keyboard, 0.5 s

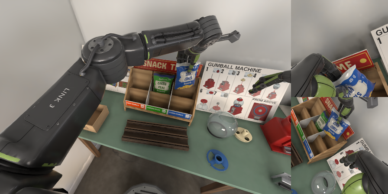R 371 245 219, -1 100 0, -31 0 95, 96, tips 15 -12 123, 21 106 124, 4 106 125, -13 107 122, -28 104 102. L 206 287 481, 7 100 6, 1 6 -100, 5, tips 17 -35 126, 21 -55 125, 4 -54 125, -12 -58 121, -27 -62 110. Base. Head 9 45. Camera 582, 0 71 70, 100 0 0

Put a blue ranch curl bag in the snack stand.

L> d11 f37 w8 e3 x5
